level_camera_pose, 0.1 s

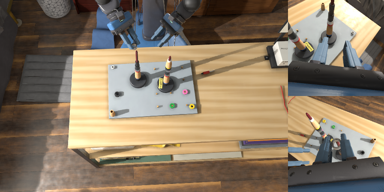R -46 952 609, 50 64 -58, -76 0 -66, 24. L 58 1069 700, -65 57 -50, -61 0 79, 37. Base. Camera 1290, 0 93 37, 100 0 0
R488738402550564442424500434024 L514767425435557450439500579037 B500500500

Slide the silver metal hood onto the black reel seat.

R490740400550564442424500435000
